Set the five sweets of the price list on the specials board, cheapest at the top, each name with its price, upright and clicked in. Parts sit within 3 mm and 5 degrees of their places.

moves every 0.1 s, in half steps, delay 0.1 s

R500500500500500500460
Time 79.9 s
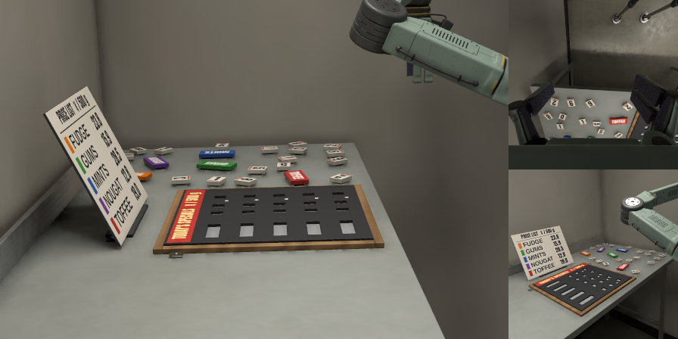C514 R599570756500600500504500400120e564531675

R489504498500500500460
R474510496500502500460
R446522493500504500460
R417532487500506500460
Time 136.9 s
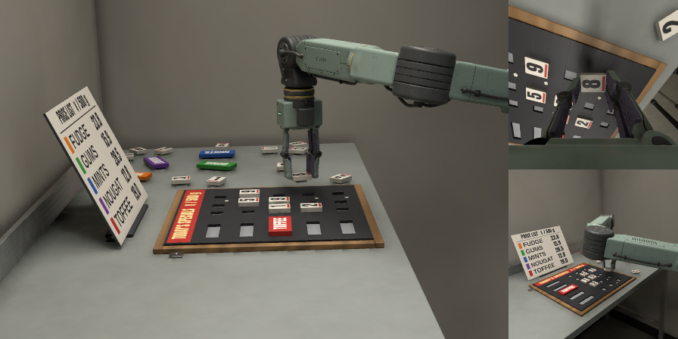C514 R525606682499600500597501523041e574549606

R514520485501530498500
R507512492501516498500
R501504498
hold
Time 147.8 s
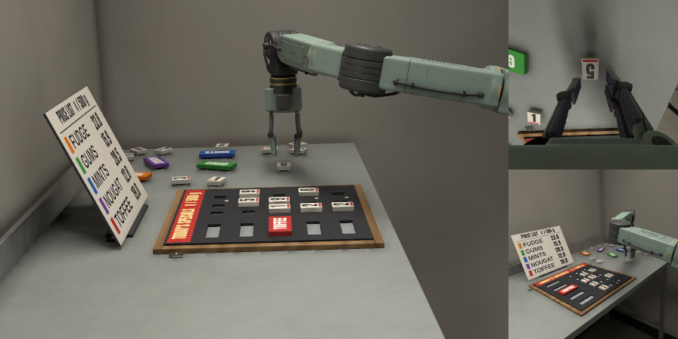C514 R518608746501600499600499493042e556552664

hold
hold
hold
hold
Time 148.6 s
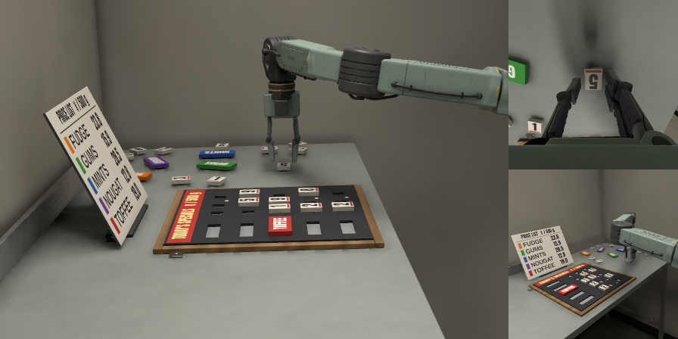C514 R517612748500600500600500493042e556554666

R500512500
R500506500
hold
hold
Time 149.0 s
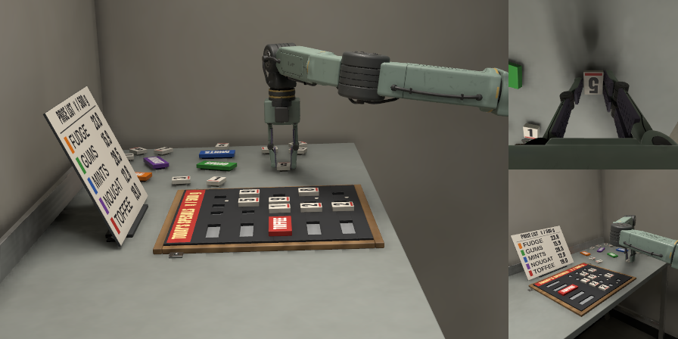C514 R517615748500600500600500493032e556555666

hold
hold
R500486500
R501470498500502500500
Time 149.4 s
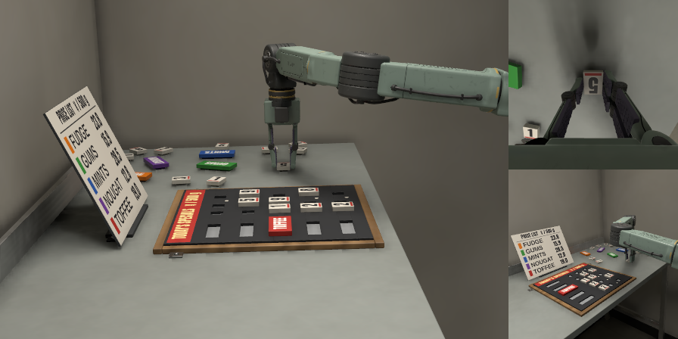C514 R517615748500600500600500493031e556555666

R506462487500510500500
R511466469500520500500
R520470444500534500500
R528474423498546499500
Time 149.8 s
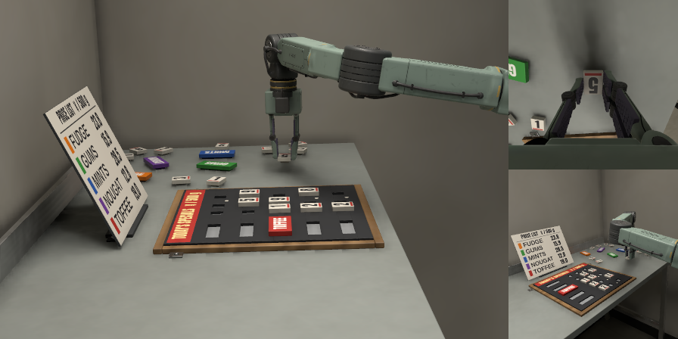C514 R519609745499600500599501486031e556552663

R535480407499558497500
R538486399499562497500
R538492394499566497500
R539498393498566499500
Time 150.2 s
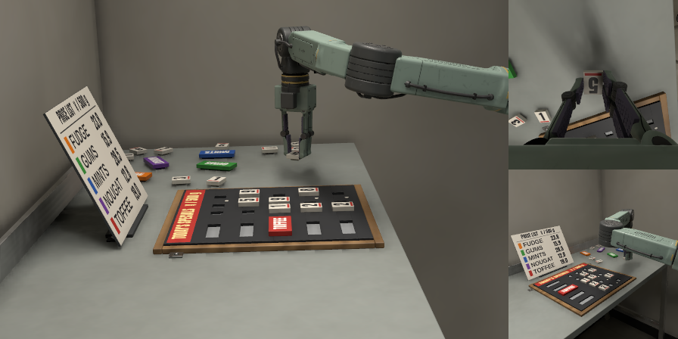C514 R525604727499600501586501449031e558550642

R539502397498564499500
R539504397499564497500e536520405
R538510394498566496500e543530402
R538514394498566499500
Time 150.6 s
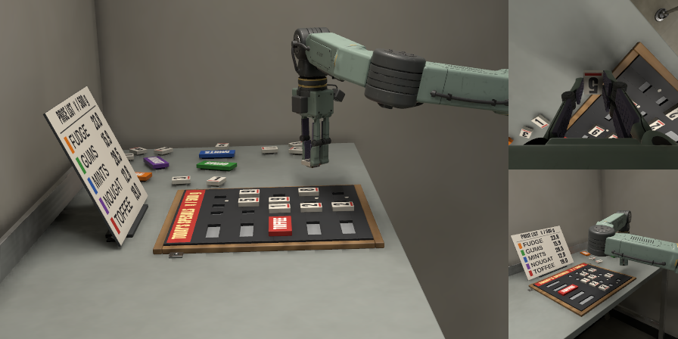C514 R534604705499600501553501415031e565552620

R536516405498562499500
R533518415498554499500
R523520435498542499500
R515522455498528499500
